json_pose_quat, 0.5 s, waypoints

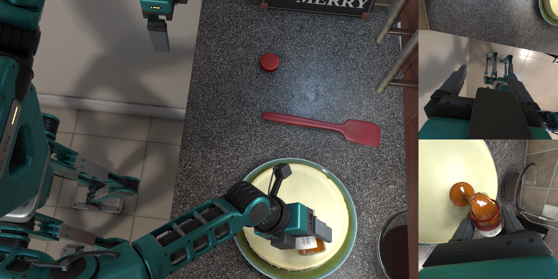R 700 -101 1010, 66 -6 -75, 75 7 66, 59. L 381 226 1200, 0 0 -100, 0 -100 0, 94. Camera 521 -269 1926, -4 35 -94, 99 12 0
{"right": {"position": [0.700, -0.101, 1.010], "rotation": [0.277, 0.645, 0.677, 0.221], "gripper": 0.059}, "left": {"position": [0.381, 0.226, 1.200], "rotation": [0.001, 1.000, 0.000, 0.000], "gripper": 0.094}}

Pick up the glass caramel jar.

{"right": {"position": [0.699, -0.101, 1.010], "rotation": [0.293, 0.639, 0.681, 0.208], "gripper": 0.049}}
